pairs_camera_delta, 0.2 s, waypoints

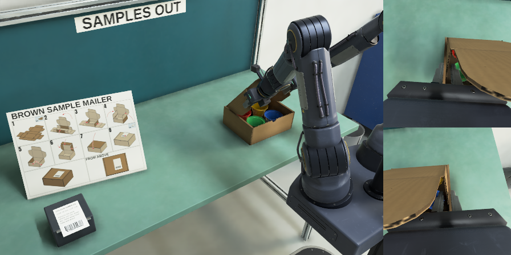R 405 -157 1504, -33 34 88, 84 -32 44, 16. L 225 -93 1412, -33 34 88, 86 -28 43, 16. Base. Camera 923, 2 -81 -59

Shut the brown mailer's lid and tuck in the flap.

R: position x=+5 y=-5 z=-12 | L: position x=+3 y=-5 z=-15 | base forward=+0 left=+0 turn_left=+0.0
